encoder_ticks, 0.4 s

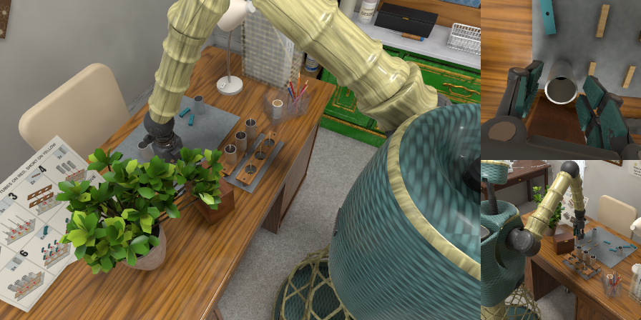R joints 129 -1 7 105 -11 -25 36, 724 -157 85, 0 0 -100, -37 -93 0, 58. Torso joints 646. Base. Camera 296 335 942, 21 -56 -80, -95 -32 -3
3521,2040,2124,3242,1924,1760,2462,58,646,0,0,2048

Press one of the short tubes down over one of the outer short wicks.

3519,2039,2123,3241,1927,1762,2465,18,646,0,0,2048
